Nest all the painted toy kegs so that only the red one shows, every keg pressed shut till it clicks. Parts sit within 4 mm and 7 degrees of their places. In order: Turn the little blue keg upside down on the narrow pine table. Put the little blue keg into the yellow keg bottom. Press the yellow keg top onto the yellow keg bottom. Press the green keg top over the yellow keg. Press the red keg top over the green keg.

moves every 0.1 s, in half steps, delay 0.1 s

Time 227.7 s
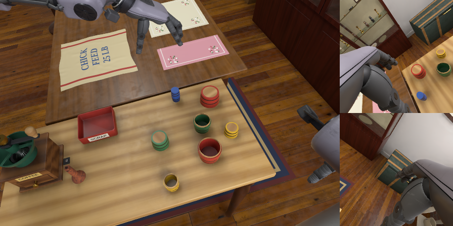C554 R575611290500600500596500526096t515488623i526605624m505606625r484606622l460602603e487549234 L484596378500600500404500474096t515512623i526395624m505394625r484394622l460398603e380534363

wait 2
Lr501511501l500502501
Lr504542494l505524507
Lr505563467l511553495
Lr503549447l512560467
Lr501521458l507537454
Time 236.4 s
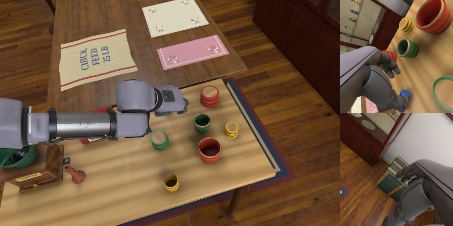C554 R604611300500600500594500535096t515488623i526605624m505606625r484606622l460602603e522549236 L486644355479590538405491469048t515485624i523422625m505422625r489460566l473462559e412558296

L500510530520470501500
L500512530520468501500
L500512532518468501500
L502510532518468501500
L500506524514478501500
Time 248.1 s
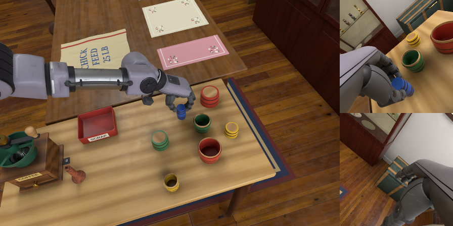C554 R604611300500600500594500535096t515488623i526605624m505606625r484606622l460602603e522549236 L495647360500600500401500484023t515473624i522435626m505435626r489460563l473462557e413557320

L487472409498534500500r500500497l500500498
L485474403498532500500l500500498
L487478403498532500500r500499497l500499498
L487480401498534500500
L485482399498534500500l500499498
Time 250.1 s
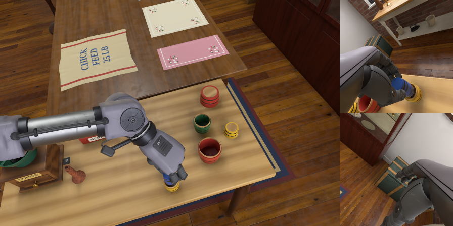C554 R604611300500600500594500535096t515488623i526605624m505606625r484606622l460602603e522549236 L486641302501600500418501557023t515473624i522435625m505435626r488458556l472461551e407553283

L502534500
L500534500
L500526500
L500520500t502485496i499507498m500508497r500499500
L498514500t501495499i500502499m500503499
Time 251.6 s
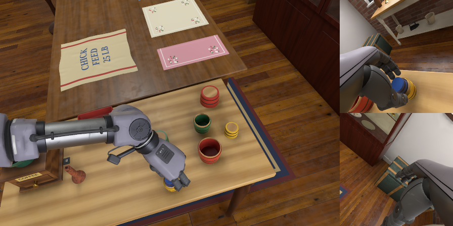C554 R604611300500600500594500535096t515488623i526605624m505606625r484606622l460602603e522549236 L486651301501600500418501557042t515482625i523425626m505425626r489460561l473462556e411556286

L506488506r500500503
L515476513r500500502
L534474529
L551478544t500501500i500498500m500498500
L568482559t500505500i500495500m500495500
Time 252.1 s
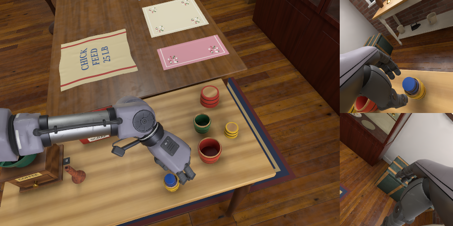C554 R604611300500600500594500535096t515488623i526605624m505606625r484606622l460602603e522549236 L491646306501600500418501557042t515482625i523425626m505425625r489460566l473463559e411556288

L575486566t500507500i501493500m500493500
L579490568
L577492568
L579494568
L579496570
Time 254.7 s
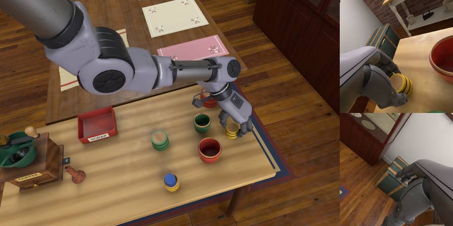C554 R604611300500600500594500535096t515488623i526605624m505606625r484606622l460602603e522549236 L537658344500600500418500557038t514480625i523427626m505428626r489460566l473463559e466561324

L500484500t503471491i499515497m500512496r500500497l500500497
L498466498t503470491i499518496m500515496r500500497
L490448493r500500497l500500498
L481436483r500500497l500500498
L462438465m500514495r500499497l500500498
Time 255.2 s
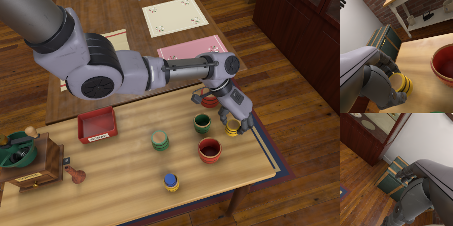C554 R604611300500600500594500535096t515488623i526605624m505606625r484606622l460602603e522549236 L536651344500600500418500557035t514478624i523427625m505428625r489460561l473463556e459563321

L446444450
L430458439r500499498l500499498
L426472436
L427482434
L425488432t504470490r500499499l500499499
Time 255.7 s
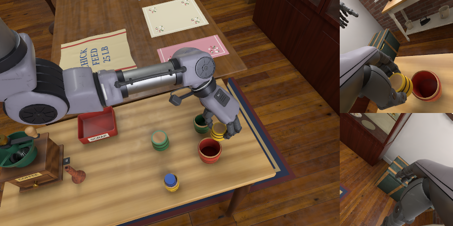C554 R604611300500600500594500535096t515488623i526605624m505606625r484606622l460602603e522549236 L521638331500600501418500557035t514478624i523427625m505428625r488459557l473462553e436565310

L425496434
L427500434
L425504432r500499499l500499499
L425506434
L434510443
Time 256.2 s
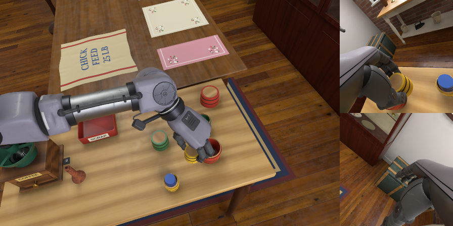C554 R604611300500600500594500535096t515488623i526605624m505606625r484606622l460602603e522549236 L500637313500600500418500557035t515478624i523427625m505428625r488458556l472461551e416559294

L443512452
L460514465
L474514476
L487508489
hold
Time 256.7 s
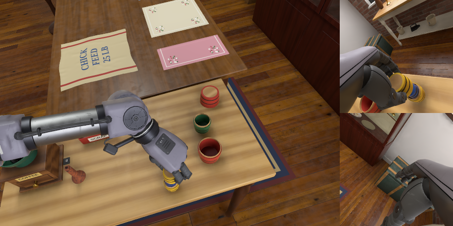C554 R604611300500600500594500535096t515488623i526605624m505606625r484606622l460602603e522549236 L487640302500600500418500557035t515478624i523427625m505428625r488457556l472460551e408553283

L500500500
hold
hold
hold
L498510502498500500500
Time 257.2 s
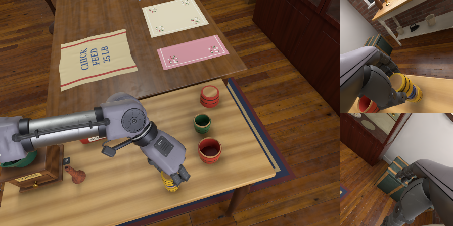C554 R604611300500600500594500535096t515488623i526605624m505606625r484606622l460602603e522549236 L486641301500600500418500557035t515478624i523427625m505428625r488457556l472460551e407553283

L498520504496500500500
L498530506
L500536502
L500530500
L500520500
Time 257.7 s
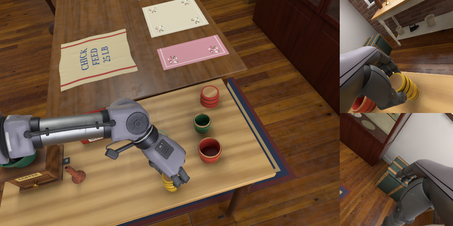C554 R604611300500600500594500535096t515488623i526605624m505606625r484606622l460602603e522549236 L486647302500600498418501557035t515478624i523427625m505428625r488457556l472460551e409555286

L498514500
L500514500
L500516500
L500516500
L498514500
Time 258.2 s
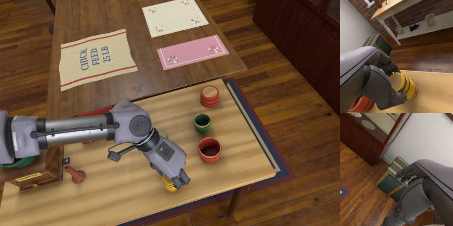C554 R604611300500600500594500535096t515488623i526605624m505606625r484606622l460602603e522549236 L486650302501600498418502557036t515478624i523427625m505428624r488457556l472460551e410556287

L498514500
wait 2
L498496502
L500478506500498502500
L509460519500496500500
L519448536
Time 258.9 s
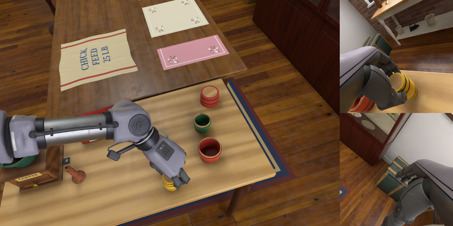C554 R604611300500600500594500535096t515488623i526605624m505606625r484606622l460602603e522549236 L486648303500600498417501556036t515478624i523427625m505428624r488457556l472460551e410555287

L530448554502498500500
L539452571502496500500
L542462579
L544468583500496500500
L546474586
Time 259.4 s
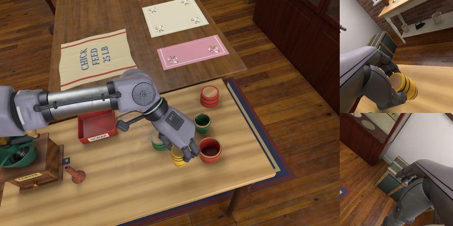C554 R604611300500600500594500535096t515488623i526605624m505606625r484606622l460602603e522549236 L495636318501600499416501554036t515478624i523427625m505428624r488457556l472460551e409557300

L544482583500496500500
L546486586502496500500
L544492583
L540498577502498500500
L533506565502496500500
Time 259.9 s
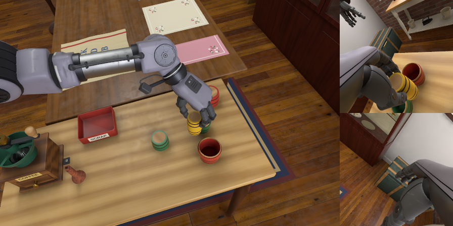C554 R604611300500600500594500535096t515488623i526605624m505606625r484606622l460602603e522549236 L507631340500600500414500551036t515478624i523427625m505428624r488457556l472460551e418559322

L523514542
L514516525500498500500
L505510512
hold
hold
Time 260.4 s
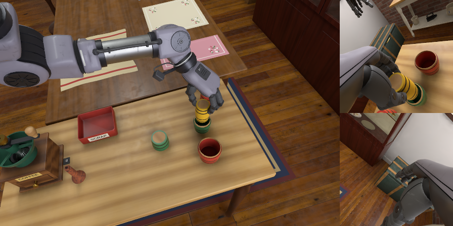C554 R604611300500600500594500535096t515488623i526605624m505606625r484606622l460602603e522549236 L513634351500600500413500549036t515478624i523427625m505428624r488457556l472460551e426559329

hold
L500512502498500498500
L498526502496500496500
L498536502498500496500
L500540500
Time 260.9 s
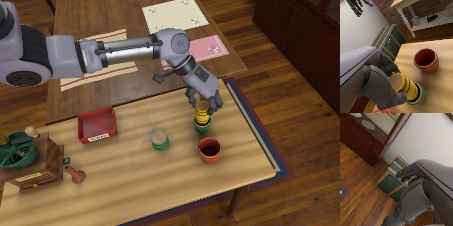C554 R604611300500600500594500535096t515488623i526605624m505606625r484606622l460602603e522549236 L512637352501600499413502550036t515478624i523427625m505428624r488457556l472460551e427559329

L500542500
L500540500
L500532500
L500522500t502476494i499512497m500511497
L500512500500500500500t501492498i500504499m500504499
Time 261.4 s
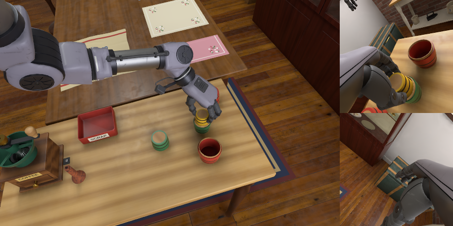C554 R604611300500600500594500535096t515488623i526605624m505606625r484606622l460602603e522549236 L512648352502600498413503550036t515478624i523427625m505428624r488457556l472460551e433561328

L500506500t500501500i500499500m500499500
hold
L500502500i500499500m500499500
Lt500500499m500499500
Lt500502500i500497500m500497500
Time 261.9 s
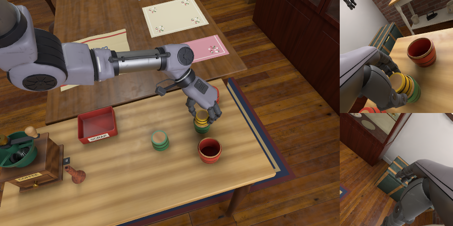C554 R604611300500600500594500535096t515488623i526605624m505606625r484606622l460602603e522549236 L512649352502600498413503550040t515481624i523425625m505426625r488457556l472460551e434561328

Lt500507500i501494500m500493500r500501503l500501502
Lt500508500i501493500m500492500r500501505l501502505
Lt500505500i500496500m500495500r500501505l501502506
L500498500i500499500m500499500r500501506l500501505
L500482500r500501505l500500504
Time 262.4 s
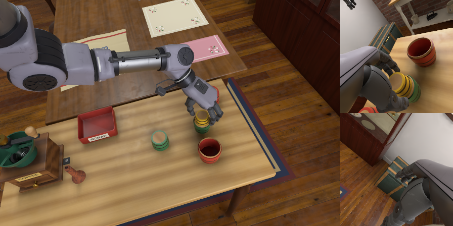C554 R604611300500600500594500535096t515488623i526605624m505606625r484606622l460602603e522549236 L513649352502600498413503549055t515488624i524418625m505418625r488458561l473462556e434561328

L498464500r500501504
L484452495r500501502
L467446488500500502500t500501501i500499500m500498501
L438464473500500502500t500504501i500495500m500495501
L414490464t500506500i501494500m500493500
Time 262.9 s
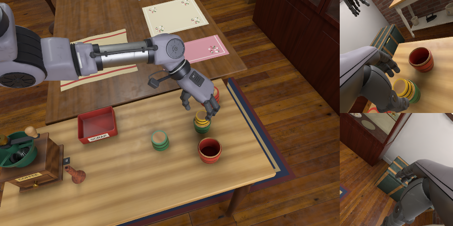C554 R604611300500600500594500535096t515488623i526605624m505606625r484606622l460602603e522549236 L508638350502600499413502549056t515489624i524418625m505418625r489460566l473462559e425559328

L401510459500500502500m500495500
L401520459
L414524464502500500500
L428526471
L447526478500500502500
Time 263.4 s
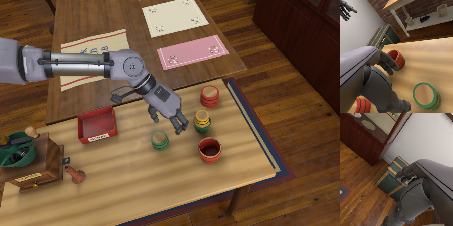C554 R604611300500600500594500535096t515488623i526605624m505606625r484606622l460602603e522549236 L483642340501600500413501549067t515495624i524412625m505412626r489460566l473462559e403551324

L465524485
L484514493
hold
hold
L500500500
L500502500
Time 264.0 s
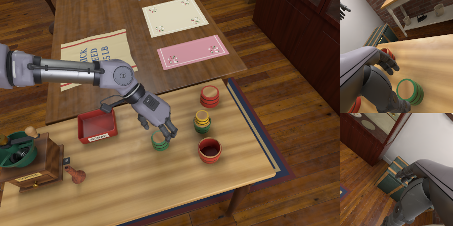C554 R604611300500600500594500535096t515488623i526605624m505606625r484606622l460602603e522549236 L477646337500600500413500549068t515495624i524412625m505412626r489460566l473462559e400549322

L500520500
L502540500
L502550500
L500550500t500497500i500501500m500501500
L500534500t500494500i500505500m500505500
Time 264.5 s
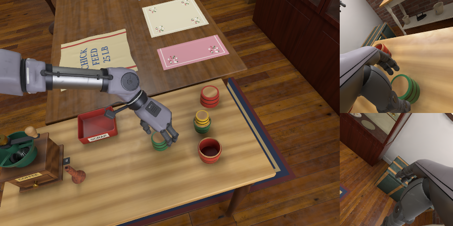C554 R604611300500600500594500535096t515488623i526605624m505606625r484606622l460602603e522549236 L477654337500600500413500549067t515495624i524412625m505412626r489460566l473462559e404552320

L500518500t500491500i499508500m500508500
L500506500t500489500i499510500m500510500
Lt500490500i499510500m500511500
Lt501494500i500503500m500502499
Lt502482497i499508499m500506498r500500497l500500498
Lt503469493i499513498m500511496
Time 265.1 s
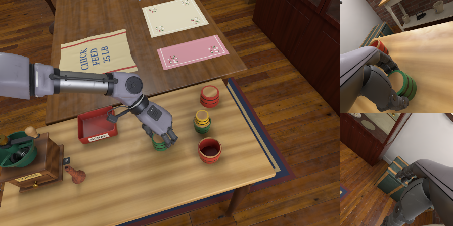C554 R604611300500600500594500535096t515488623i526605624m505606625r484606622l460602603e522549236 L477658337500600500413500549051t514487625i523421626m505421626r489460566l473462559e408554320

L500484500500498500500t503469492i499515497m500513496r500500497l500500497
L504464502500494500500t503468492i499518497m500516496r500500497
L518448507500490500500i499519497l500500498
L537440515500488500500r500500497l500500498
L562438525500486500500r500499497l500500498
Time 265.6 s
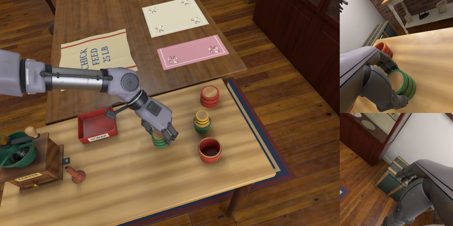C554 R604611300500600500594500535096t515488623i526605624m505606625r484606622l460602603e522549236 L478651338500600500411500546048t514484624i523421626m505421625r489460561l473462556e404552320

L582440532500486500500
L592448535500486500500r500499498l500499498
L596456537500486500500
L586470534500486500500
L576482532502486498500r500499499l500499498
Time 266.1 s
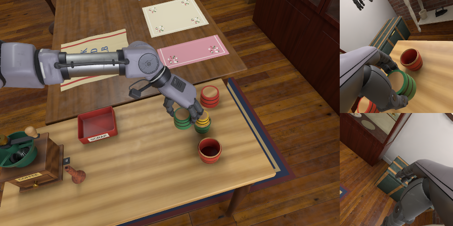C554 R604611300500600500594500535096t515488623i526605624m505606625r484606622l460602603e522549236 L499636346500600499406500534048t514484624i523421626m505422625r488459557l473461553e412556323

L557498522502488498500
L535512513500492500500
L516510507500496500500
L506504502
hold
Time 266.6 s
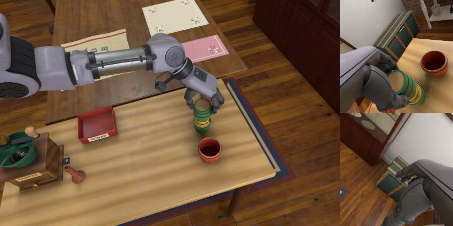C554 R604611300500600500594500535096t515488623i526605624m505606625r484606622l460602603e522549236 L513636351500600500403500525048t514484624i523421626m505422625r488458556l472460551e423560323

hold
L498508502498500502500
L498518504
L500526502498500502500
L500530500
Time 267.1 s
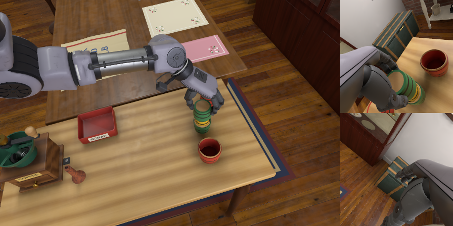C554 R604611300500600500594500535096t515488623i526605624m505606625r484606622l460602603e522549236 L512638352499600499403499525048t514484624i523421626m505422625r488458556l472460551e425560323

L500532500
L498530500
L498524500
L500516500
L502514500
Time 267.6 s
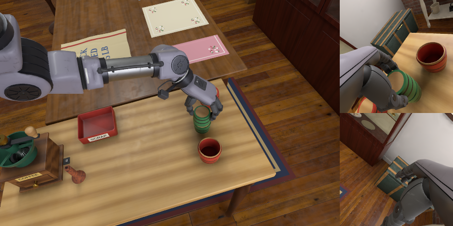C554 R604611300500600500594500535096t515488623i526605624m505606625r484606622l460602603e522549236 L512646351499600498403499525048t514484624i523421626m505422625r488458556l472460551e429562323

L500514500
L498514500
L498518498
hold
hold
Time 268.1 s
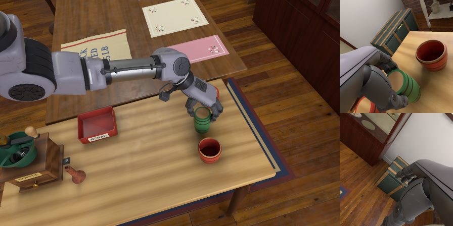C554 R604611300500600500594500535096t515488623i526605624m505606625r484606622l460602603e522549236 L513648352499600498403500525048t514485624i523421625m505422625r488458556l472460551e430562322

hold
L496498500500498500500
L496480498
L498456496500496500500
L503434492502496500500
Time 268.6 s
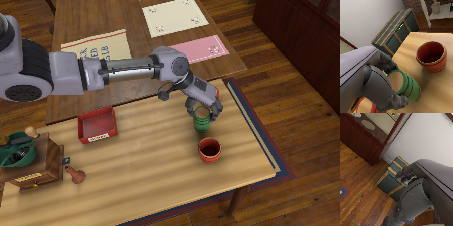C554 R604611300500600500594500535096t515488623i526605624m505606625r484606622l460602603e522549236 L512646351499600498403500524048t514485624i523422626m505422625r488458556l472460551e429562322

L504430472502496500500
L508434448500496498500
L511450427500496498500
L514468419500496500500
L514486421500494500500
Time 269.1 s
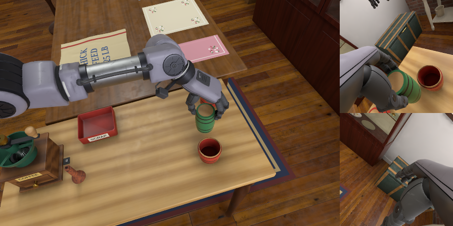C554 R604611300500600500594500535096t515488623i526605624m505606625r484606622l460602603e522549236 L514629339500600500402500520048t514485624i523422626m505422625r488458556l472460551e421561313

L511500433
L506510452502498500500
L504512468502498500500
L503510484500498500500
hold
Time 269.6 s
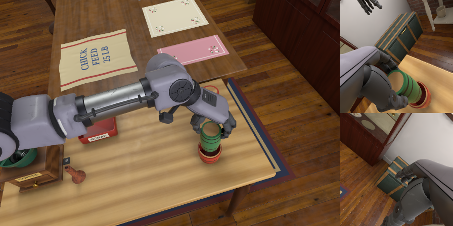C554 R604611300500600500594500535096t515488623i526605624m505606625r484606622l460602603e522549236 L516630325500600500401500517048t514485624i523422626m505422625r488458556l472460551e425562293

hold
hold
L500510502498500500500
L500524504496500498500
L500536504
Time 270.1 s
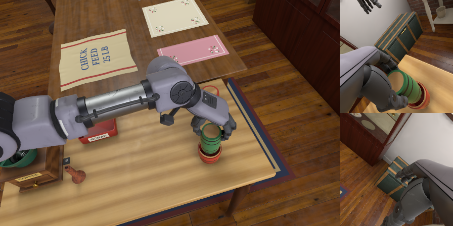C554 R604611300500600500594500535096t515488623i526605624m505606625r484606622l460602603e522549236 L516632325500600499401500517048t514485624i523422626m505422625r488458556l472460551e425562293

L498544502
L498550500
L500548500
L500536500
L500524500t503475495i499513498m500512497
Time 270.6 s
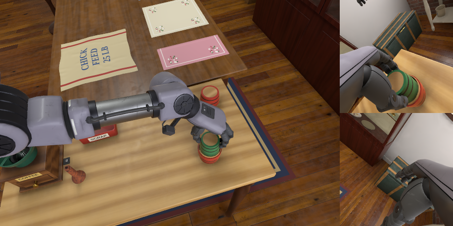C554 R604611300500600500594500535096t515488623i526605624m505606625r484606622l460602603e522549236 L516644326501600498401501517048t514485624i523422626m505422625r488458556l472460551e428563296

L500514500t501491499i500504499m500504499
Lt500501500i500499500m500499500
L500502500
Li500499500m500499500
Lt500500499i500499500m500499500
Lt500502500i500497500m500497500
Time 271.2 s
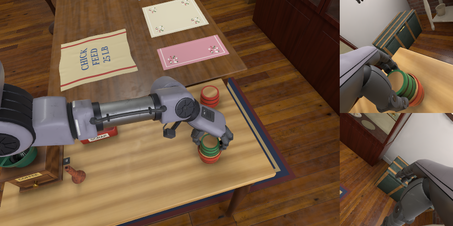C554 R604611300500600500594500535096t515488623i526605624m505606625r484606622l460602603e522549236 L516646326501600498401501517053t514488624i523420626m505421625r488458556l472460551e429564297

Lt500507500i501494500m500493500r500501503l500501502
Lt501507500i501493500m500492500r500501505l500501504
Lt501504500i500496500m500495500r500502506l500501504
L500498500i500499500m500499500r500501505l500501505
L500482500t500499500r500501504l500501504
L500464502r500500503l500501504
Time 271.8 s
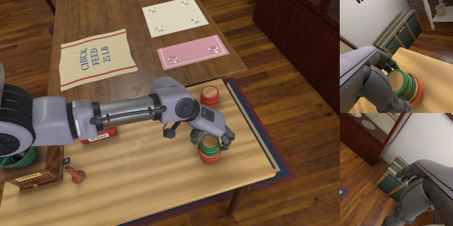C554 R604611300500600500594500535096t515488623i526605624m505606625r484606622l460602603e522549236 L516646326501600498401501517067t515494624i524412626m505412625r489460562l473462555e429564297

L502458522
L504460548t500501500i500499500m500499500
L508474581t500505500i500496500m500495500
L510492603502500502500t500507500i501493500m500493500
L512504611
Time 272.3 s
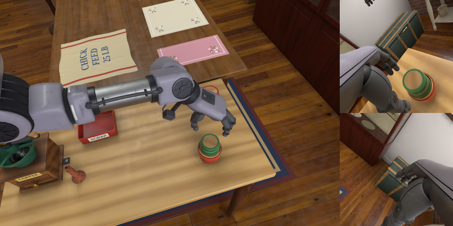C554 R604611300500600500594500535096t515488623i526605624m505606625r484606622l460602603e522549236 L517637335501600499401501517069t515495624i524411626m505411625r489460566l473463560e426563305

L512508613
L512510615
L512512613
L511516599
L508518583502500500500
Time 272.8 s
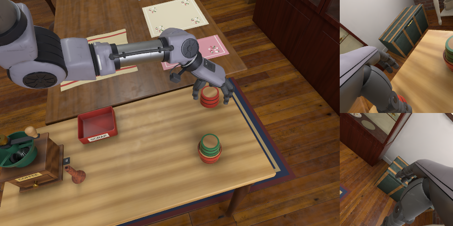C554 R604611300500600500594500535096t515488623i526605624m505606625r484606622l460602603e522549236 L520640366500600499401500517080t515500624i525406626m505406625r489460566l473463560e435560331

L506518559
L503516542
L503510520
L500504506
hold
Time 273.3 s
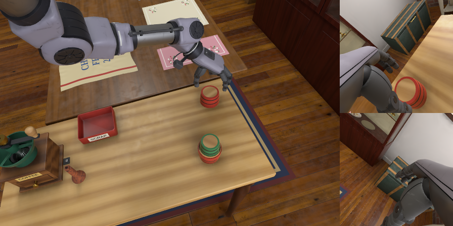C554 R604611300500600500594500535096t515488623i526605624m505606625r484606622l460602603e522549236 L522644381500600500401500517080t515500624i525406626m505406625r489460566l473463560e445557340

hold
L500522500
L500546500
L502554500
L502550500t500497500i500501500m500502500
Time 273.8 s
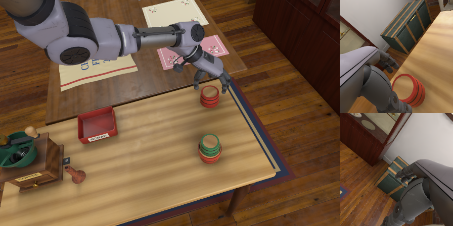C554 R604611300500600500594500535096t515488623i526605624m505606625r484606622l460602603e522549236 L522647381500600500401500517080t515500624i525406626m505406625r489460566l473463560e449558340

L500534500t500493500i500505500m500505500
L498516500t500490500i499508500m500509500
L498506500t500489500i499510500m500510500
Lt500495500i499510500m500510500
Lt501495500i500501500m500502500
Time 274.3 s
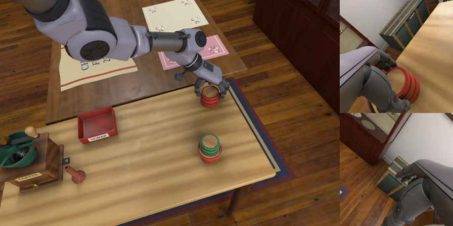C554 R604611300500600500594500535096t515488623i526605624m505606625r484606622l460602603e522549236 L522656381500600500401500517064t515492624i524413626m505413625r489460566l473463560e457557341

Lt501481499i500505500m500506499r500500498l500499498
L500498498t502468496i499510500m500511498r500500497l500500497
L500486494t502466494i499514499m500515497
L499470486t503467494i499517499m500517497r500500497l500500498
L494460467i499517498m500518496r500500497l500500498
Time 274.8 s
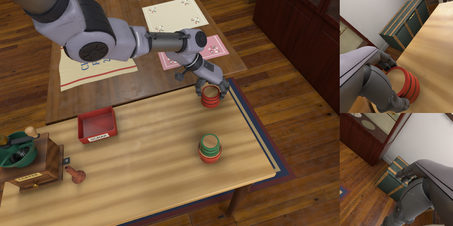C554 R604611300500600500594500535096t515488623i526605624m505606625r484606622l460602603e522549236 L522655380500600500401500517061t514489624i524414626m505414625r489460563l473463557e455557340

L494456449l500500498
L493452431r500499497l500500498
L494450419
L492450413t503467493i499516499m500517497r500499497l500499498
L493454411
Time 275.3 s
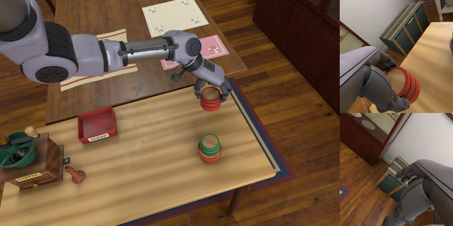C554 R604611300500600500594500535096t515488623i526605624m505606625r484606622l460602603e522549236 L520643366500600500401500517060t514490625i524414625m505415625r488459559l473462554e436561330

L493456411
L493460409r500499499l500499498
L491462405
L493468407
L494480417
